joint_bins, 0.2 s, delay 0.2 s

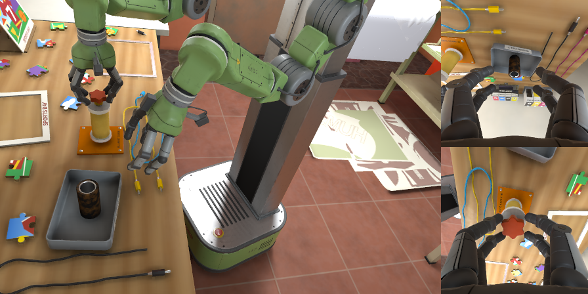R joints -20 23 22 63 128 137 155, 565 -19 160, 0 0 -100, 99 -13 0, 36, tips 18 -26 147, 18 25 147, -18 25 147, -18 -25 146. L joints 9 -2 24 100 52 -123 -68, 551 229 194, 41 -11 -91, 26 97 0, 69, tips 19 43 146, 18 -42 146, -18 -42 146, -18 43 146. Torso joints 815. Base. Camera 737 692 706, -47 -55 -68, -85 50 18

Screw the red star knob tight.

128 124 138 120 131 124 48 82 128 130 128 128 128 128 128 128 128 128 130 129 128 128 128 128 128 128 128 140 128 128 128 128 128 128 128 128 128 128 128 128 128 128 128 128
